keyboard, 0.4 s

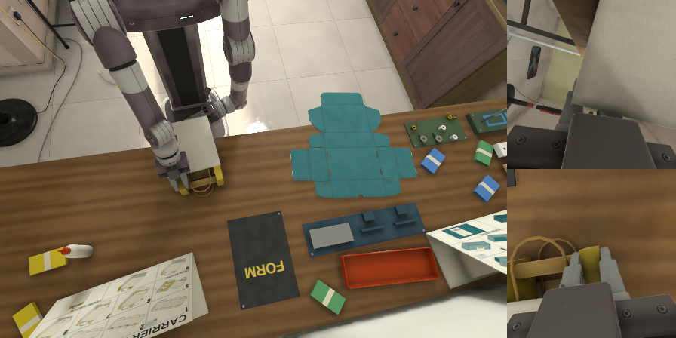R -182 832 219, 13 90 -42, -96 0 -29, 24. L -188 886 481, -86 3 -52, 3 -99 -11, 22. Base. Camera 907, 7 94 32, 100 -8 0

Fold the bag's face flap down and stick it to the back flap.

R> x24 L> d1 r1 s5 i3 j1
